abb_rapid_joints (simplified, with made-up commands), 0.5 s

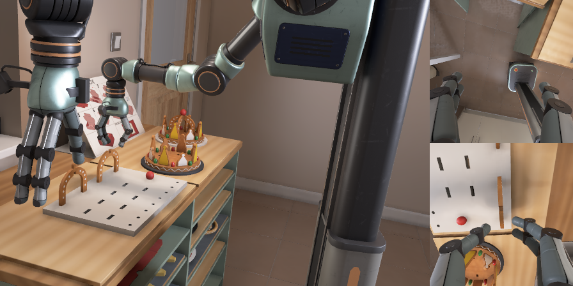R joints 29 23 60 20 -91 1, 551 -433 141, 0 0 -100, 98 -21 0, 36, tips 0 -27 145, 12 26 146, -12 26 147. L joints -33 137 127 -74 37 -47, 388 344 343, 0 0 -100, 0 -100 0, 126, tips 0 75 145, 12 -74 147, -12 -74 147. Torso joints 896. Base. Camera 144 881 573, 6 -96 -29, -99 -9 10
T_ROB_R: MoveAbsJ [29.1,22.6,59.8,19.5,-90.5,0.7], v10, fine, tool0;
T_ROB_R: g_MoveTo 36.0;
T_ROB_R: Set_thumb [0.0,-27.1,145.5];
T_ROB_R: Set_index [11.5,25.9,146.2];
T_ROB_R: Set_middle [-11.5,26.0,146.6];
T_ROB_L: MoveAbsJ [-32.5,136.7,126.8,-73.7,37.0,-47.0], v10, fine, tool0;
T_ROB_L: g_MoveTo 126.1;
T_ROB_L: Set_thumb [0.0,75.1,145.4];
T_ROB_L: Set_index [11.5,-74.1,146.5];
T_ROB_L: Set_middle [-11.5,-74.1,146.5];
Set_torso [895.5];
Set_base [0.0,0.0,0.0];

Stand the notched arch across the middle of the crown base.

T_ROB_R: MoveAbsJ [29.2,22.5,58.4,19.3,-89.4,0.3], v20, fine, tool0;
T_ROB_R: g_MoveTo 30.7;
T_ROB_R: Set_thumb [0.0,-22.1,145.5];
T_ROB_R: Set_index [11.5,21.9,146.2];
T_ROB_R: Set_middle [-11.5,21.0,146.6];
Set_base [0.0,-0.1,0.0];
